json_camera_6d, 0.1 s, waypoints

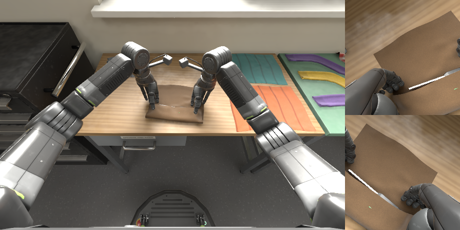R 95 -34 650, -18 92 36, 4 -36 93, 77, tips 15 0 124, 21 93 125, 4 91 125, -13 93 121, -28 94 108. L -77 -51 662, 13 93 35, -3 36 -93, 76, tips 15 -1 124, 21 -93 126, 4 -92 125, -12 -93 121, -27 -91 108. Base. Head 0 52. Camera 1339, 0 -56 -83
{"right": {"position": [0.095, -0.034, 0.650], "rotation": [-0.983, -0.180, -0.027, 0.040, -0.357, 0.933], "gripper": 0.077, "thumb": [0.015, 0.000, 0.124], "index": [0.021, 0.093, 0.125], "middle": [0.004, 0.091, 0.125], "ring": [-0.013, 0.093, 0.121], "little": [-0.028, 0.094, 0.108]}, "left": {"position": [-0.077, -0.051, 0.662], "rotation": [0.992, -0.108, -0.072, -0.029, 0.359, -0.933], "gripper": 0.076, "thumb": [0.015, -0.001, 0.124], "index": [0.021, -0.093, 0.126], "middle": [0.004, -0.092, 0.125], "ring": [-0.012, -0.093, 0.121], "little": [-0.027, -0.091, 0.108]}, "base": [0.000, 0.000, 0.000], "head": [0.000, 0.907]}

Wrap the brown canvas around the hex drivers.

{"right": {"position": [0.095, -0.034, 0.650], "rotation": [-0.983, -0.182, -0.029, 0.040, -0.361, 0.932], "gripper": 0.080, "thumb": [0.015, 0.000, 0.124], "index": [0.021, 0.094, 0.125], "middle": [0.004, 0.096, 0.125], "ring": [-0.013, 0.096, 0.121], "little": [-0.027, 0.095, 0.107]}, "left": {"position": [-0.077, -0.052, 0.663], "rotation": [0.991, -0.108, -0.074, -0.030, 0.363, -0.931], "gripper": 0.079, "thumb": [0.015, -0.001, 0.125], "index": [0.021, -0.093, 0.126], "middle": [0.004, -0.096, 0.125], "ring": [-0.012, -0.095, 0.121], "little": [-0.028, -0.095, 0.107]}, "base": [0.000, 0.000, 0.000], "head": [-0.002, 0.906]}
